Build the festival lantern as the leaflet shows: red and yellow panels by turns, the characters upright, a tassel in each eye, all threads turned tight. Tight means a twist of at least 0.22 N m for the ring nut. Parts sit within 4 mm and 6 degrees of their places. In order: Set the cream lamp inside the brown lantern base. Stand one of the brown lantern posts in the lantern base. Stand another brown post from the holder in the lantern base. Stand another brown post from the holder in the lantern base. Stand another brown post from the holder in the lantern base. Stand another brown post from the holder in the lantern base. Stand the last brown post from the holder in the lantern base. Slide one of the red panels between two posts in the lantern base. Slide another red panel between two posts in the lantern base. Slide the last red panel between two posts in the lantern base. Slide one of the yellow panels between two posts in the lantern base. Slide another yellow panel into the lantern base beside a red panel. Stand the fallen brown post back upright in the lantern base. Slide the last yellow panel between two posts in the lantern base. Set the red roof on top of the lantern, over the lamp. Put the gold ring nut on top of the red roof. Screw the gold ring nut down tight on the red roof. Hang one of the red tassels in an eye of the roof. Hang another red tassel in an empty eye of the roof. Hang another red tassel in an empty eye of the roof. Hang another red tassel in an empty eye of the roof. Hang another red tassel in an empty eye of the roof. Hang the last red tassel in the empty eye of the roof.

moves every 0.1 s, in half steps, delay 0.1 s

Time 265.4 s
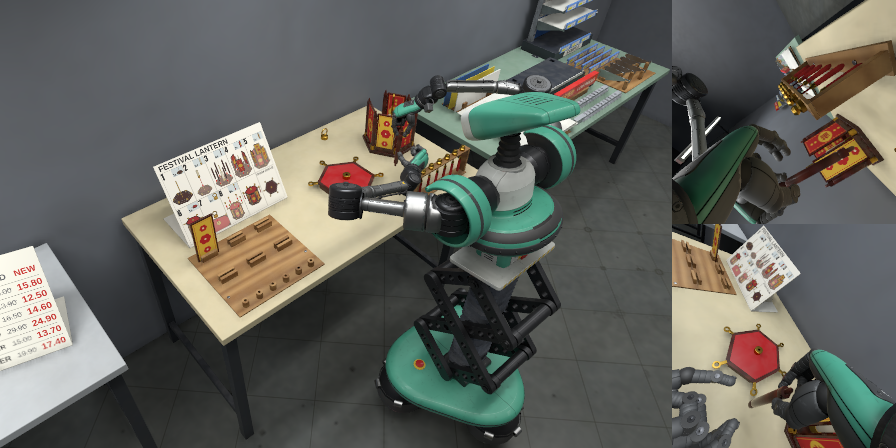C544 R568774654500600500403500526005t516533624i516560625m507545565r490542557l478542552e677727649 L575785636461509591408499461042t515481625i524425626m507425625r490460566l479461559e515747526

R509506543500536500500
R511506541500536500500
R511508541501538498500
R509508543501538498500
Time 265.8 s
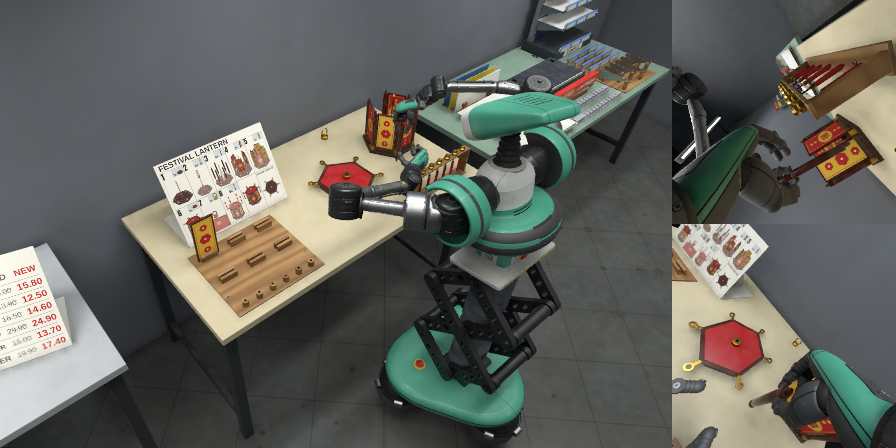C544 R570775664500600499413500550005t516533624i516560625m507545565r490542557l478542552e677727649 L575785636461509591408499461042t515481625i524425626m507425625r490460566l479461559e515747526

R508506542500536500500
R511506541500536500500
R511506541501536498500e487494500
R508506542501536498500e483490499
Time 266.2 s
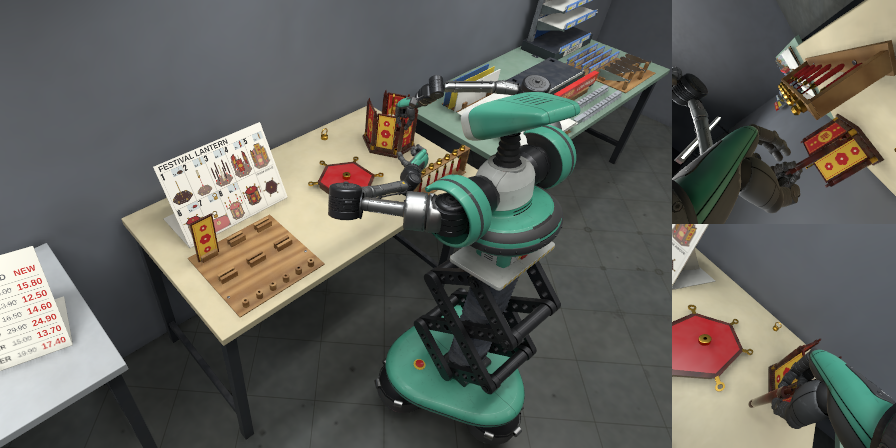C544 R572777673500600499430500572005t516533624i516560625m507545565r490542557l478542552e676727649 L575785636461509591408499461042t515481625i524425626m507425625r490460566l479461559e515747526

R509506543501538498500
R509508543501538498500
R507510543500536500500
R501508547502534501500
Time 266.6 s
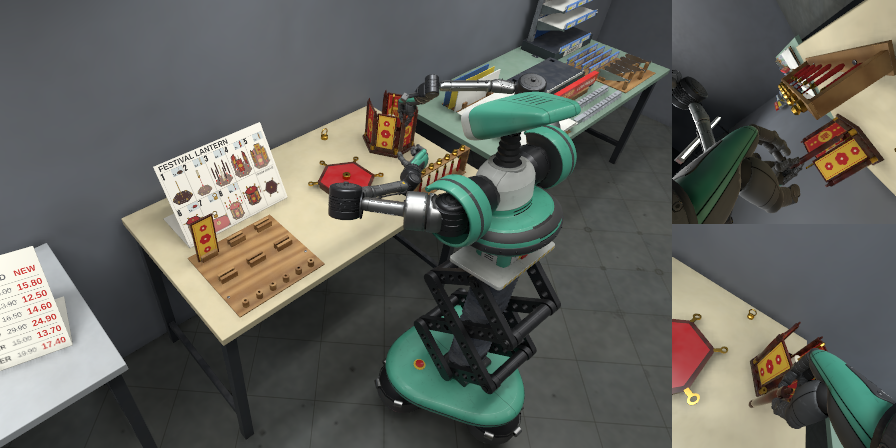C544 R574778681500600500449500586005t516533624i516560625m507545565r490542557l478542552e672726649 L575785636461509591408499461042t515481625i524425626m507425625r490460566l479461559e515747526

R496508548500532500500t499506498
R493508545501526498500
R494506531501518498500
R496504518502510501500
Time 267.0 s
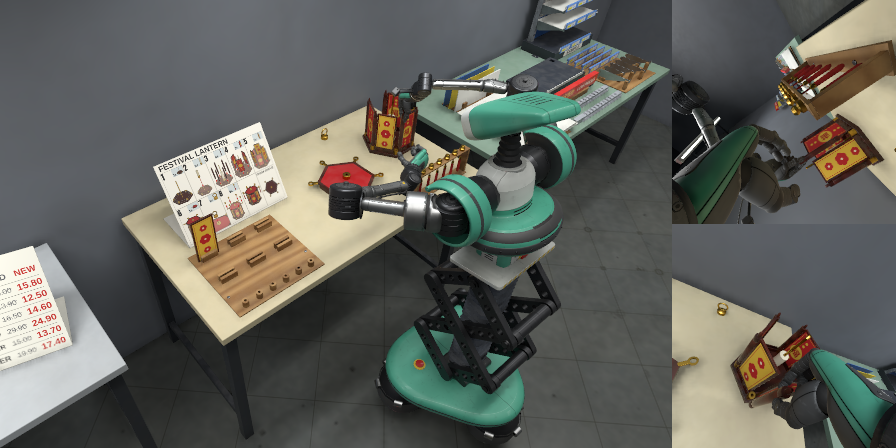C544 R574780690500600499472501596005t515533624i516560625m507545565r490542557l478542552e665727649 L575785636461509591408499461042t515481625i524425626m507425625r490460566l479461559e515747526

R499500507502504501500
hold
hold
hold
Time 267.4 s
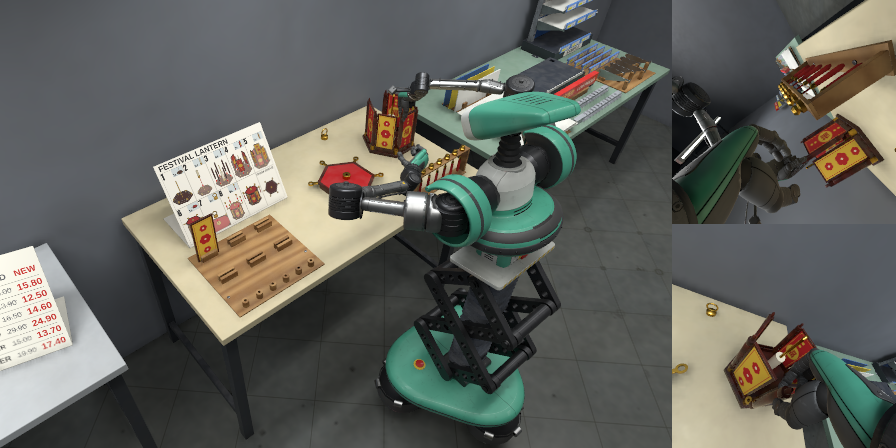C544 R574781694500600500478500598005t515533624i516560625m507545565r490542557l478542552e663728649 L575785636461509591408499461042t515481625i524425626m507425625r490460566l479461559e515747526

hold
R497498508496500502500
R493498515493500502500
R492500519
R494504518497500500500
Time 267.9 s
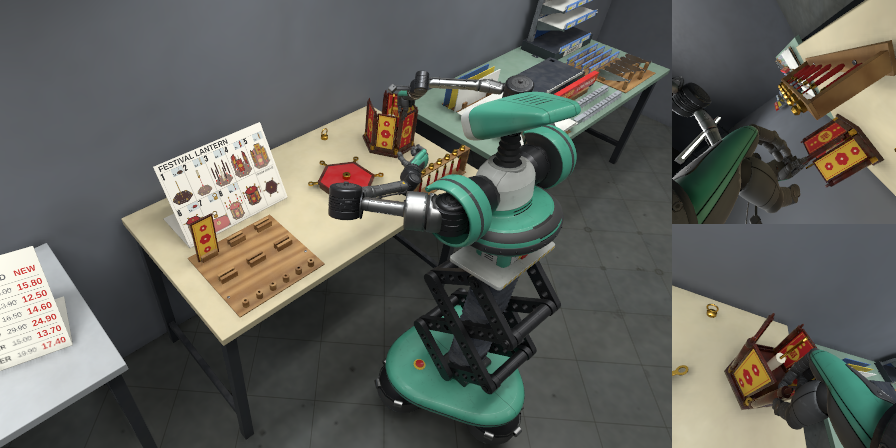C544 R573781695499600497478502598005t515533624i516560625m507545565r490542557l478542552e662728649 L575785636461509591408499461042t515481625i524425626m507425625r490460566l479461559e515747526

R497510513
R499514507e498498499
R500512500
R500508500
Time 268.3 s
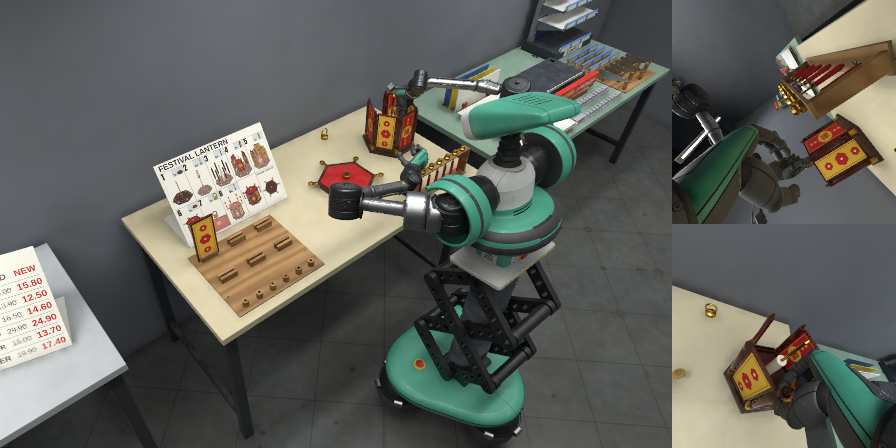C544 R572783698499600496478504597005t515533624i516560625m507545565r490542557l478542552e660729649 L575785636461509591408499461042t515481625i524425626m507425625r490460566l479461559e515747526

hold
hold
hold
Rt501506498
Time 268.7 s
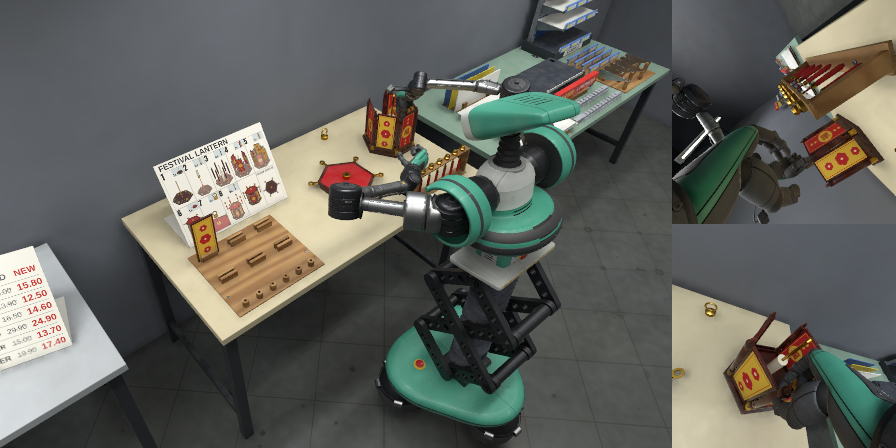C544 R572784698499600496478503597005t515533624i516560625m507545565r490542557l478542552e660729649 L575785636461509591408499461042t515481625i524425626m507425625r490460566l479461559e515747526

hold
hold
R501506498
R501514498
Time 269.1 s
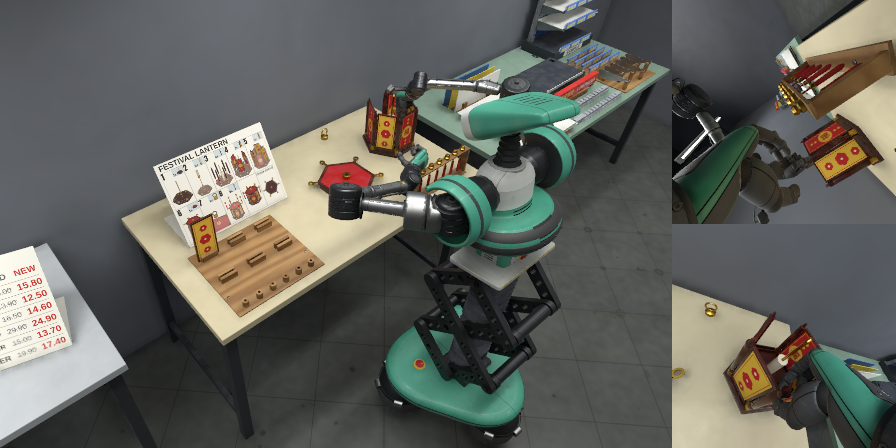C544 R572784698499600496478503597005t515533623i516560625m507545565r490542557l478542552e660729649 L575785636461509591408499461042t515481625i524425626m507425625r490460566l479461559e515747526

R501520498
R500518500
R500516500
R500510500
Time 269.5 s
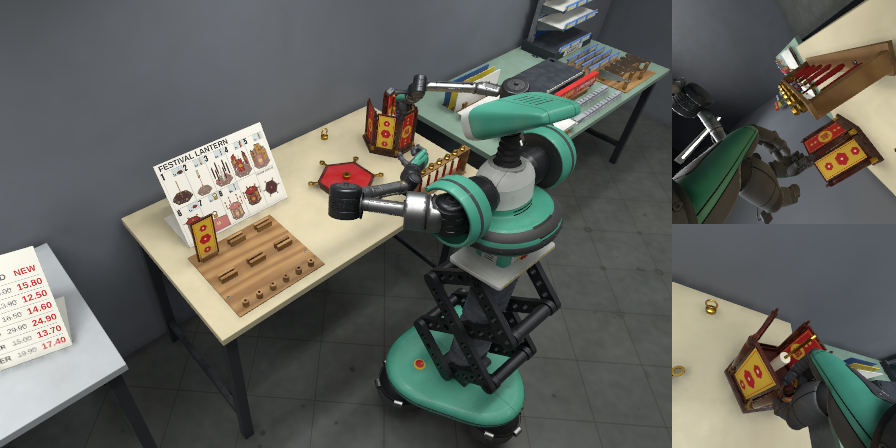C544 R572787698499600496478503598005t515533623i516560625m507545565r490542557l478542552e660730649 L575785636461509591408499461042t515481625i524425626m507425625r490460566l479461559e515747526

R500506500
hold
hold
R500498500
R500494500
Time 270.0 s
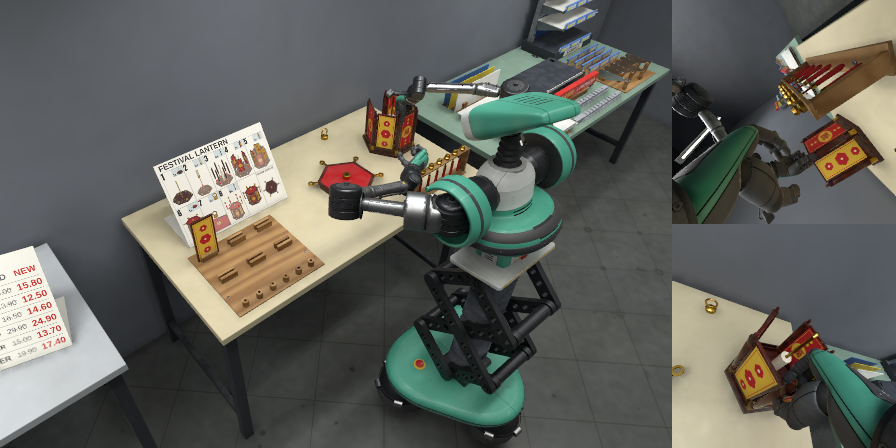C544 R572788698499600496478503598005t515533623i516560625m507545565r490542557l478542552e660731649 L575785636461509591408499461042t515481625i524425626m507425625r490460566l479461559e515747526

R500494500
R498494499
R500494497
R501496498
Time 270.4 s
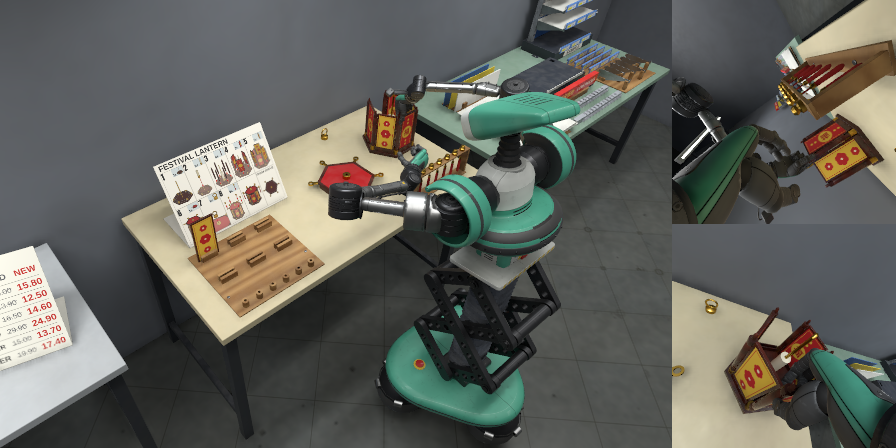C544 R572788698499600496478503597005t515533623i516560625m507545565r490542557l478542552e660730649 L575785636461509591408499461042t515481625i524425626m507425625r490460566l479461559e515747526

hold
hold
hold
R501498498506500502500
R501498498510500503500
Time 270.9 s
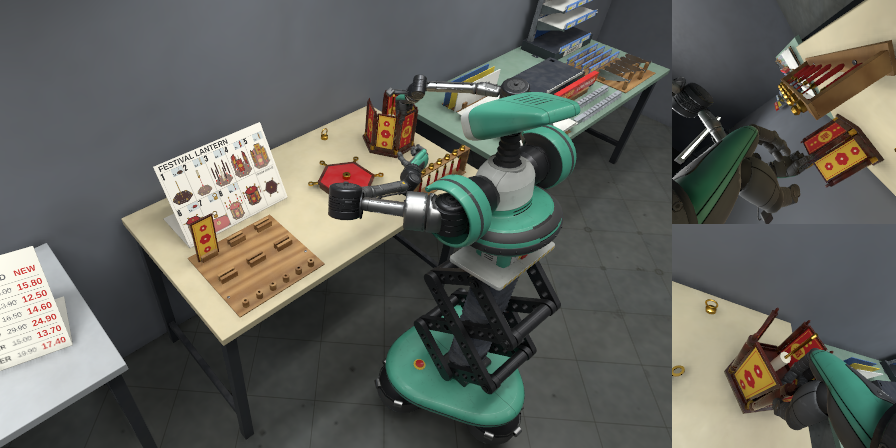C544 R572787698499600496478503597005t515533623i516560625m507545565r490542557l478542552e660730649 L575785636461509591408499461042t515481625i524425626m507425625r490460566l479461559e515747526

R501498498
R500498500502500501500
R500498500
hold
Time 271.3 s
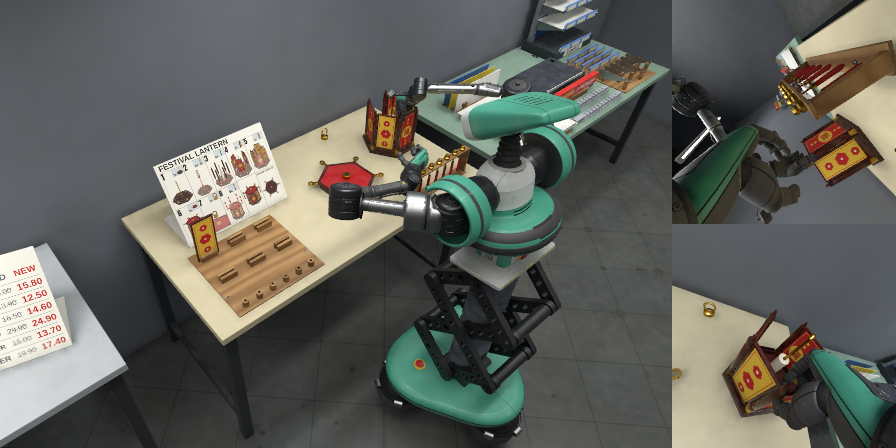C544 R572787698497600501478499598005t515533623i516560625m507545565r490542557l478542552e662730649 L575785636461509591408499461042t515481625i524425626m507425625r490460566l479461559e515747526

hold
R498498499
R497500500t502506499
hold
R499502502
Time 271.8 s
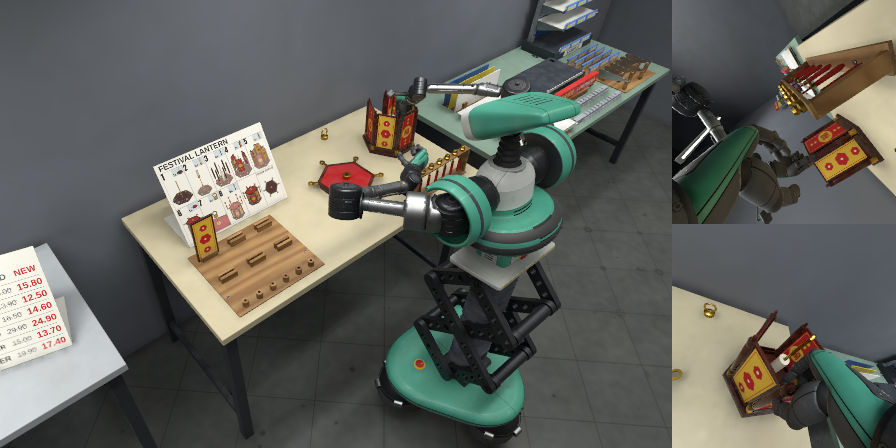C544 R572787698497600501478499598005t516533624i516560625m507545565r490542557l478542552e661730649 L575785636461509591408499461042t515481625i524425626m507425625r490460566l479461559e515747526

R500504500
R500506500
R501506498
R500506500
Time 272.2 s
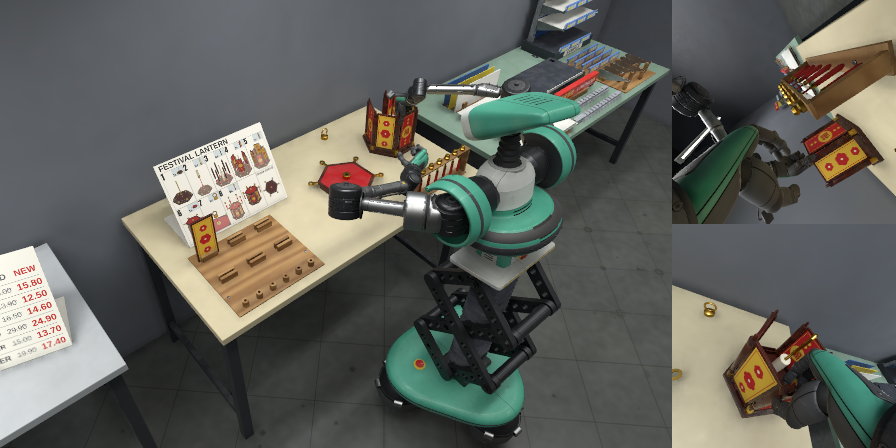C544 R572788698497600501478499598005t516533624i516560625m507545565r490542557l478542552e661731649 L575785636461509591408499461042t515481625i524425626m507425625r490460566l479461559e515747526

R500508500
R500510500
R501510498
hold
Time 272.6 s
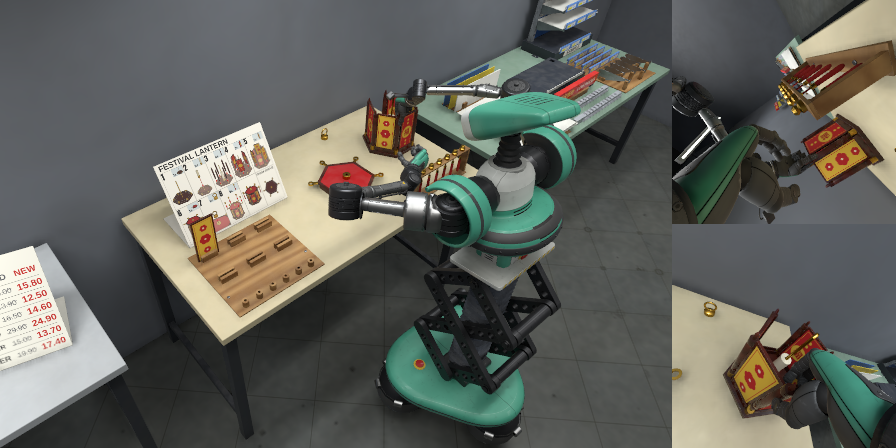C544 R572789698497600501478498598005t516533624i516560625m507545565r490542557l478542552e661731649 L575785636461509591408499461042t515481625i524425626m507425625r490460566l479461559e515747526

hold
Rt499507498
hold
hold
R502496501
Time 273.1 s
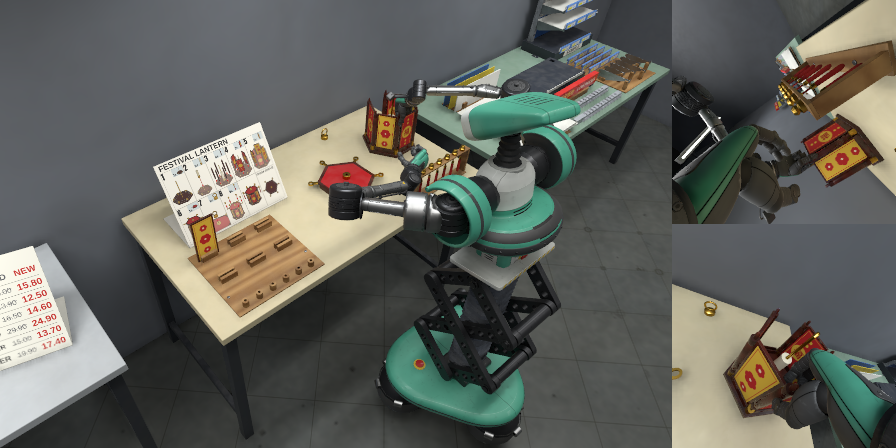C544 R572789698497600501478498598005t516533624i516560625m507545565r490542557l478542552e661731649 L575785636461509591408499461042t515481625i524425626m507425625r490460566l479461559e515747526

R502492501
R501492498498500499500
R502494494
R502498494498500499500
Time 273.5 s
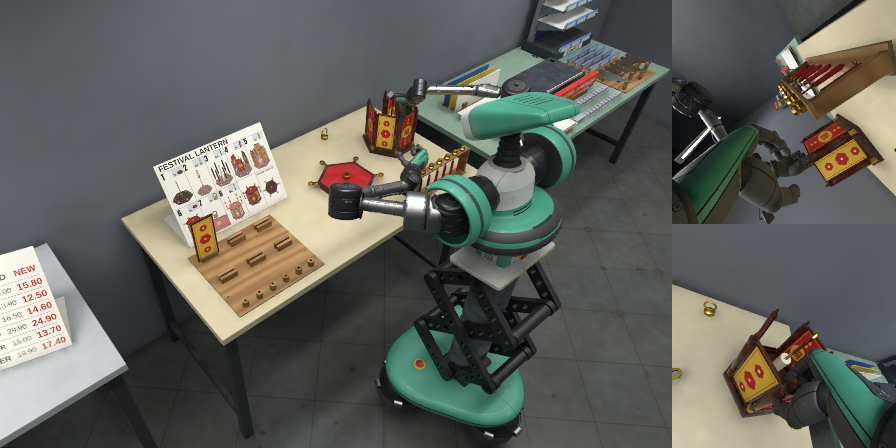C544 R572788698498600500478499598005t515533624i516560625m507545565r490542557l478542552e661731649 L575785636461509591408499461042t515481625i524425626m507425625r490460566l479461559e515747526

R501498498
hold
hold
hold
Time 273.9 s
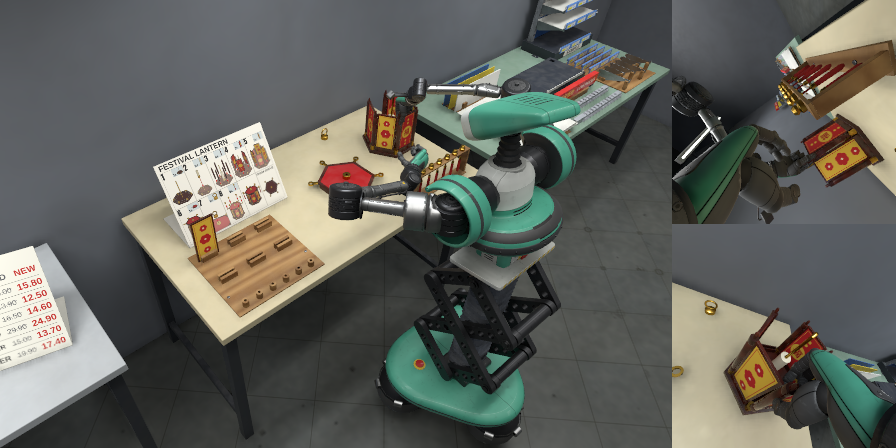C544 R572788698498600500478500598005t515533624i516560625m507545565r490542557l478542552e661731649 L575785636461509591408499461042t515481625i524425626m507425625r490460566l479461559e515747526

hold
hold
R501500498502500504500
R501500498503500505500
hold
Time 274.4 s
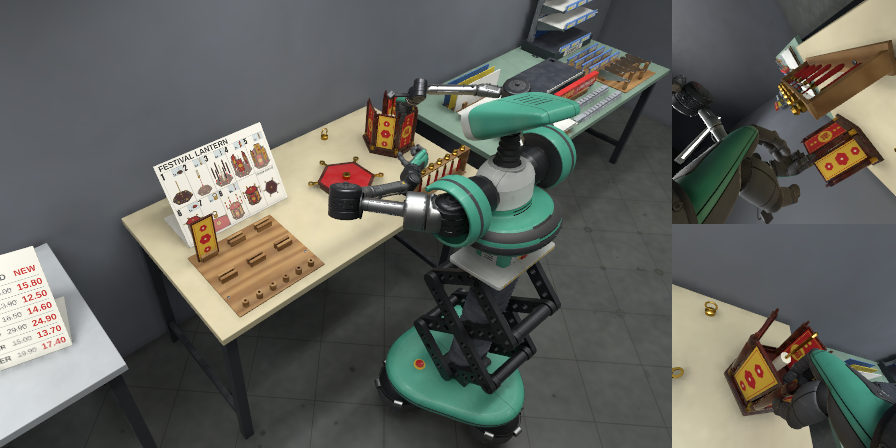C544 R572788698496600501478499598005t515533624i516560625m507545565r490542557l478542552e662731649 L575785636461509591408499461042t515481625i524425626m507425625r490460566l479461559e515747526

hold
hold
hold
hold
hold
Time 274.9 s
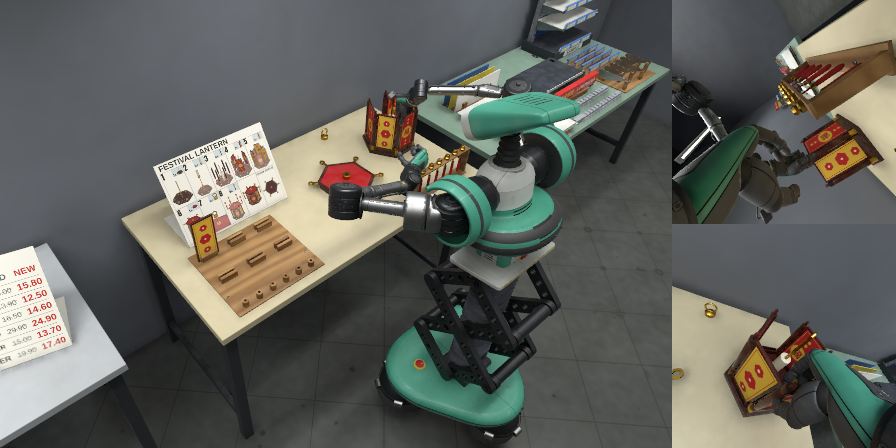C544 R572788698496600501478498598005t515533624i516560625m507545565r490542557l478542552e663731650 L575785636461509591408499461042t515481625i524425626m507425625r490460566l479461559e515747526

hold
R500500500
hold
R500502500
R500504500
R500506500t501506498
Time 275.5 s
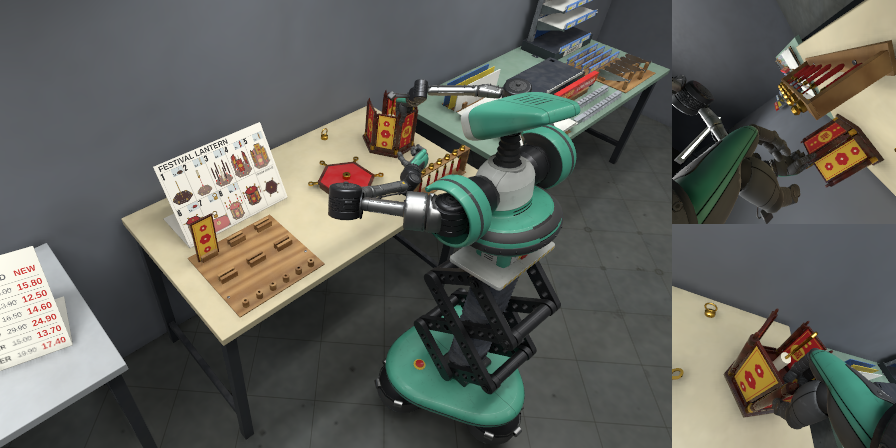C544 R572789698496600501478498598005t515533624i516560625m507545565r490542557l478542552e663731650 L575785636461509591408499461042t515481625i524425626m507425625r490460566l479461559e515747526

R500506500
R500506500
R500506500
R500504500
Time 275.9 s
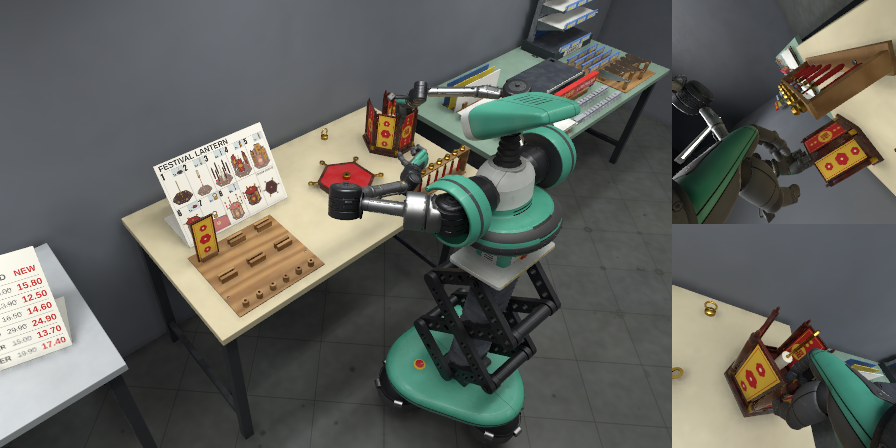C544 R572790698496600501478498598005t515533624i516560625m507545565r490542557l478542552e662732650 L575785636461509591408499461042t515481625i524425626m507425625r490460566l479461559e515747526

hold
hold
R500504500
R502508501
R502508501
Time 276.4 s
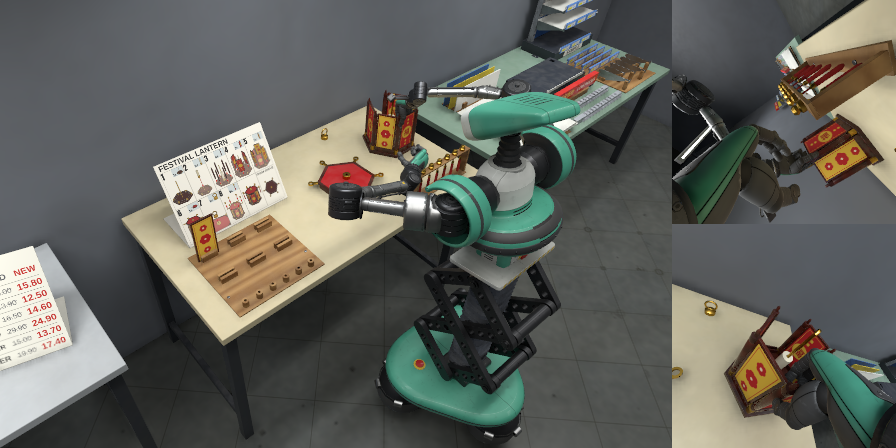C544 R572791698496600501478498598005t515533624i516560625m507545565r490542557l478542552e662732650 L575785636461509591408499461042t515481625i524425626m507425625r490460566l479461559e515747526

R500510500e498496499
R500512500500500500500
R500514500t501505499i501495499
Rt500502500i500498500
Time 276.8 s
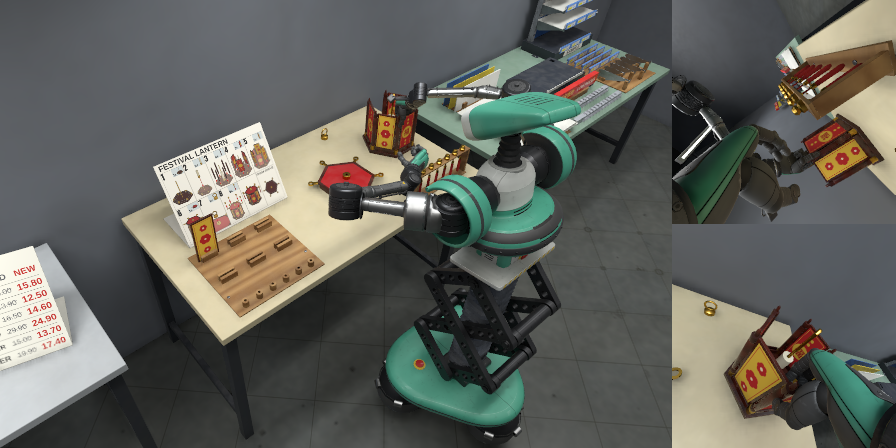C544 R572791698496600502478497597005t515533624i516560625m507545564r490542557l478542552e662732650 L575784636461509591408499461042t515481625i524425626m507425625r490460566l479461559e515747526

Rt500499500i500501500
Rt500499500
Rt500498500i500502500
Rt500498500i500502500
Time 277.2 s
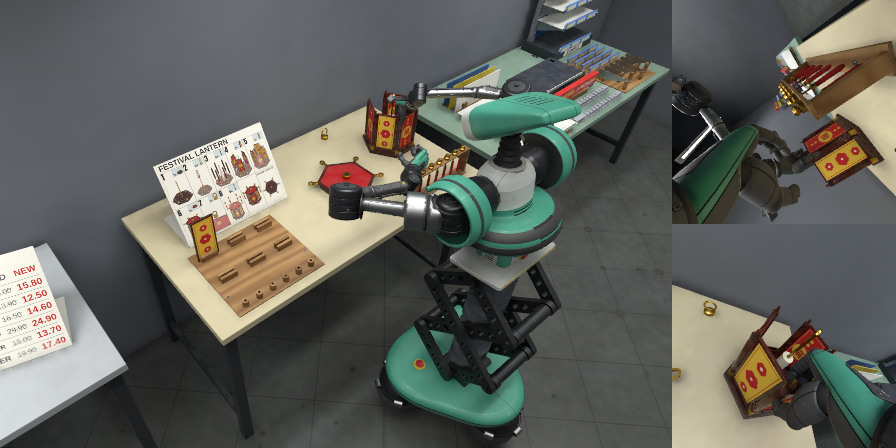C544 R572791698496600503478497597007t515531624i516561626m507545564r490542557l478542552e662732650 L575785636461509591408499461042t515481625i524425626m507425625r490460566l479461559e515747526

Rt500494500i499507500m500500502r500499502l500499501
Rt500495500m500500503r500500504l500498504
Rm500497507r500499505l500499503
R503514500m499499508r500499505l500500503
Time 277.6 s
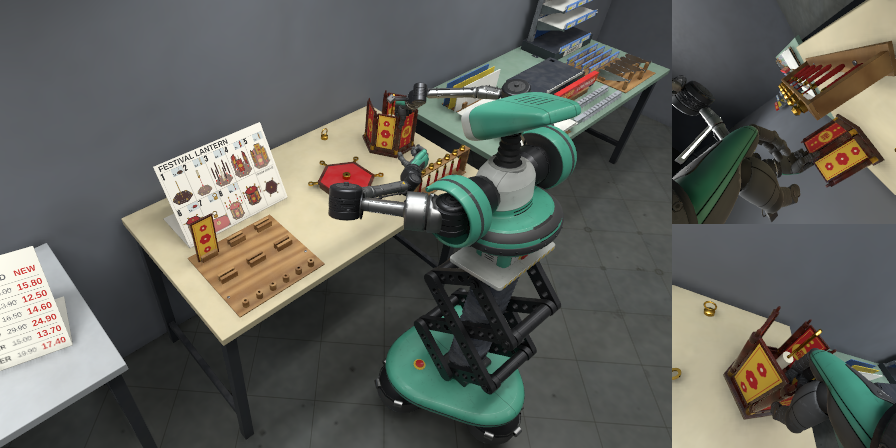C544 R572791698496600503478497597015t515526624i515567626m507545564r490541558l478540553e662732650 L575784636461509591408499461042t515481625i524425626m507425625r490460566l479461559e515747526

Rt500499501m499498510r500498507l500500503
Rm499499510r500499504l500500502
Rt500499500m500500510r500500502l500500502
Rm500502509l501499502
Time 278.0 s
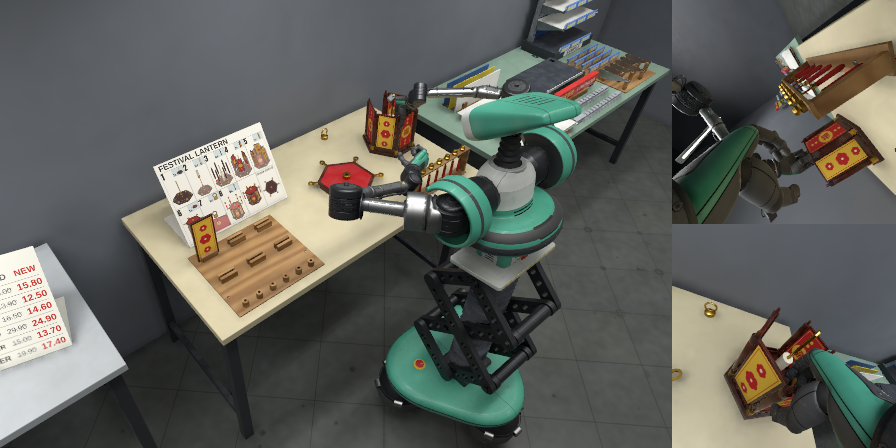C544 R571791698495600503478496597016t515525625i515569626m506541571r490540566l478540557e662731650 L575784635461509591408499461042t515481625i524425626m507425625r490460566l479461559e515747526

R504516501m500503508
R506494502m500504508
R506466502m499504507
R505434497m499503505
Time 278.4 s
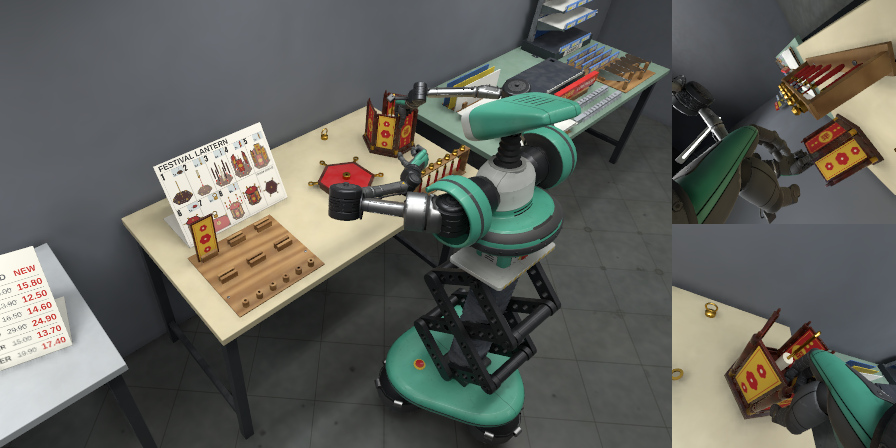C544 R572790698496600502478497597017t515524624i515569626m506543577r490540566l479539559e662731649 L575785635461509591408499461042t515481625i524425626m507425625r490460566l479461559e515747526

R505414484m500500499
R509432466m500499497e512468497
R509460456m500499496
R508486471
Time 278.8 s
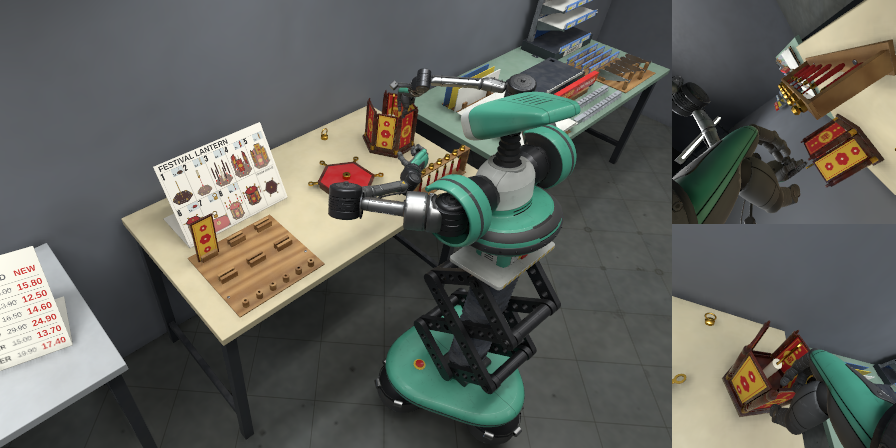C544 R573777696495600502478497598018t515524624i515569626m506545581r490540566l479539559e665726649 L575784636461509591408499461042t515481625i524425626m507425625r490460566l479461559e515747526

Rm500499498
R500500500m500499498
Rm500500498
Rm500500498
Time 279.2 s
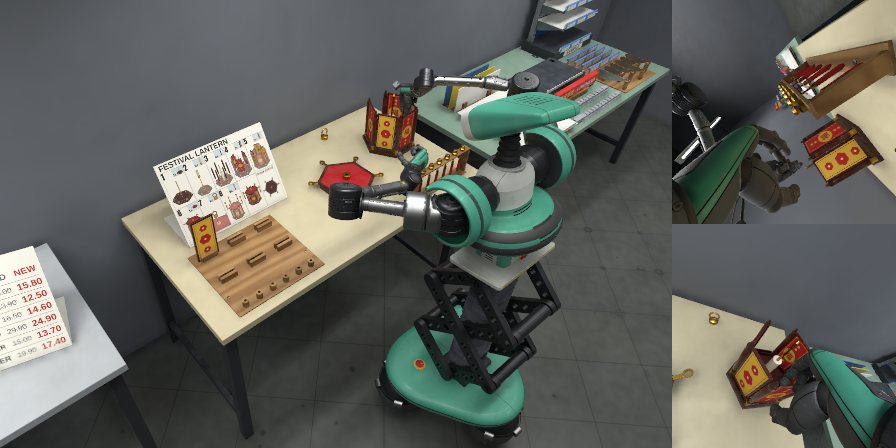C544 R574774691496600502478497598017t515524624i515569626m506544577r490540566l479539559e666724649 L575785636461509591408499461042t515481625i524425626m507425625r490460566l479461559e515747526

Rm500500498
hold
hold
hold
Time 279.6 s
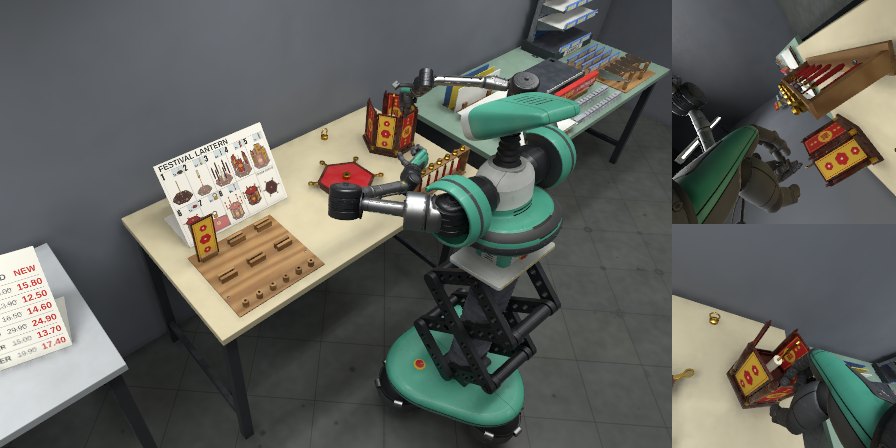C544 R574774691496600501478498598017t515524624i515569626m506544574r490540566l479539559e666724649 L575785636461509591408499461042t515481625i524425626m507425625r490460566l479461559e515747526

hold
Rt500498501i500504501m500500502
Rt500489502i500514502m499502516
Rt500477502i503525501m499513536
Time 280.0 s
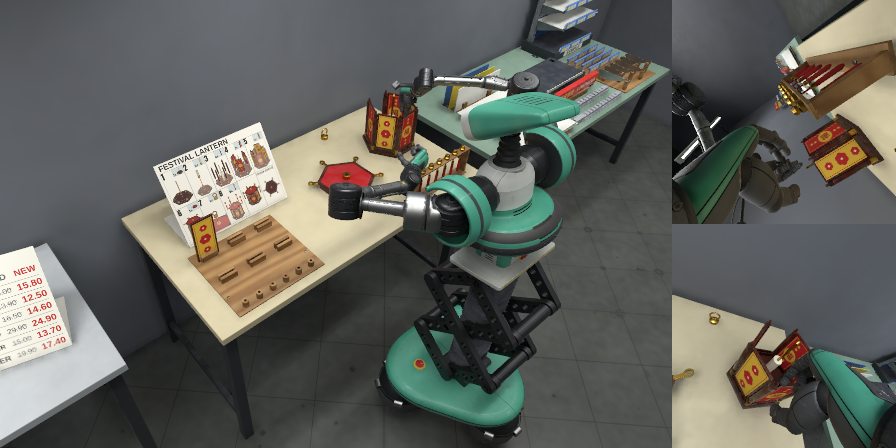C544 R574774691496600501478498598018t515524624i515570626m506544575r490540566l479539559e666724649 L575785636461509591408499461042t515481625i524425626m507425625r490460566l479461559e515747526

Rt500470499i506529498m499545545
Rt500476496i505520497m501558531
Ri505511497m501540512
Rm501522501
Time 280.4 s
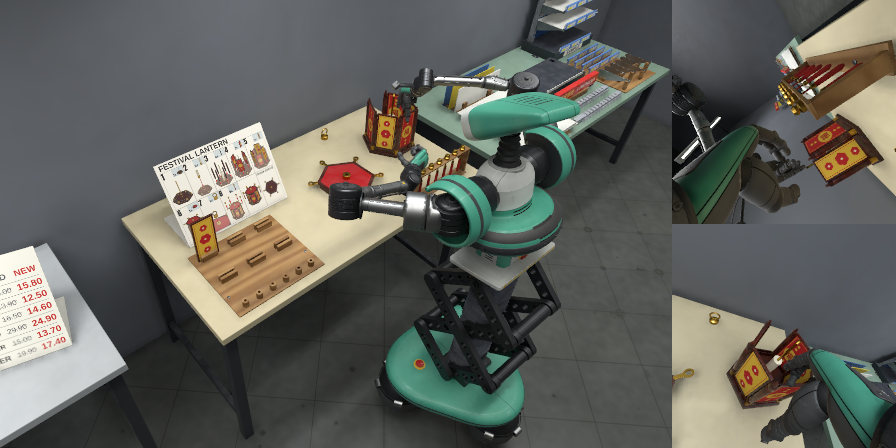C544 R574774691496600501478498598084t515494625i520602626m505584624r490540566l479539559e666724649 L575785636461509591408499461042t515481625i524425626m507425625r490460566l479461559e515747526

hold
Ri501504499
hold
hold
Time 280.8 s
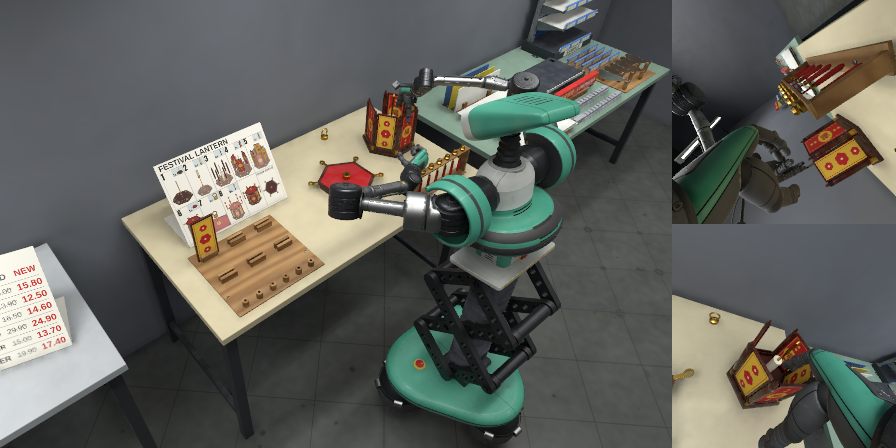C544 R574774691496600501478498598096t515488623i523602625m506606625r490540566l479539559e666724649 L575785636461509591408499461042t515481625i524425626m507425625r490460566l479461559e515747526

hold
hold
hold
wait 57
R481502482501508498500t500510502i500496501m500496500 L477492490492488497500
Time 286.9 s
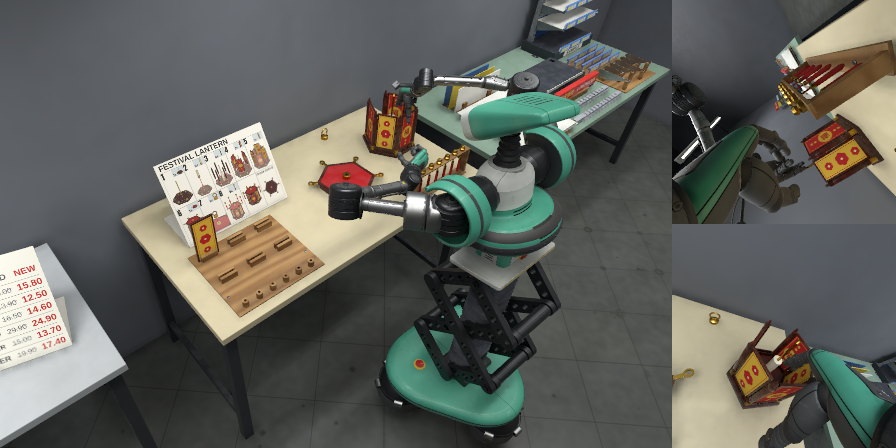C544 R574774691496600501478498598096t515488623i523605625m506606625r490540566l479539559e666724649 L575785636461509591408499461042t515481625i524425626m507425625r490460566l479461559e515747526

R460504466502516497500t500515502i500490501m500491500 L452486480488478493500
R450508460504518498500t500516501i500489500m500488500 L436482475485472490500
R455512467504516498500t500512500i500492499m501488500 L431484474483468489500
R474510482501510498500t500511500i501492499m501488500 L433482475483466486500e494458475
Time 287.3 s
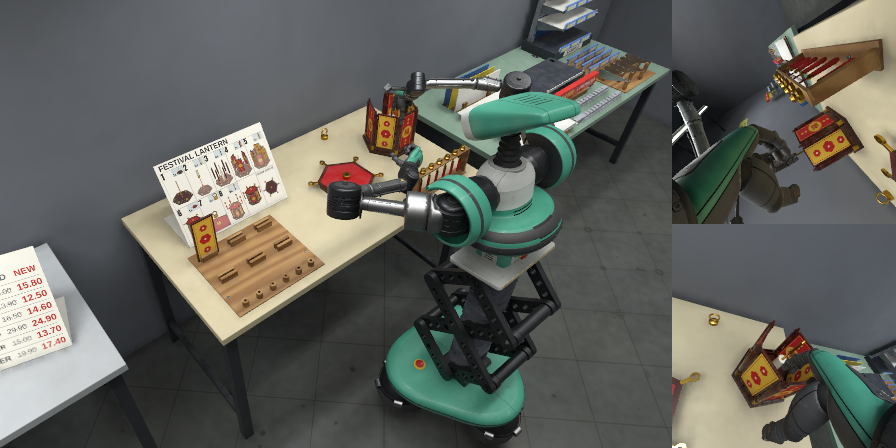C544 R569774687497600503485497599083t515500625i523596627m506599625r490540566l479539559e658724648 L568783633452516586413499451042t515481625i524425626m507425625r490460566l479461559e514742522

Rt500513500i501489500m500488500 L436482475483468486500e497460475
Rt500514500i500488500m500488500 L436480475486468486500e498466473
Rt500511500i500488500m500488500 L435480472486468486500e498470470
Rt500509500i500488500m500488500 L432480470487468484500e501472470
